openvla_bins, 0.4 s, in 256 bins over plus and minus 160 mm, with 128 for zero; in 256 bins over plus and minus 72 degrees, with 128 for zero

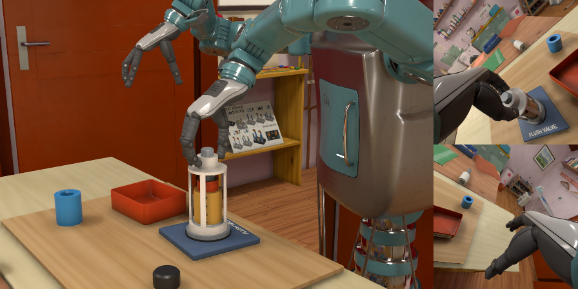R -147 -148 1314, 1 97 25, -98 6 -21, 96, tips 15 -12 123, 21 106 124, 4 106 125. L -17 19 1010, 1 97 25, 75 -17 64, 48, tips 15 -15 124, 21 -78 126, 4 -78 126. Base. Camera 447, -1 -97 -25

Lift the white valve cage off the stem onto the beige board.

128 128 128 128 128 128 255 128 128 128 128 128 128 128 128 128 128 131 128 128 128 128 70 129 117 126 128 137 127 128 134 127 128 128 128
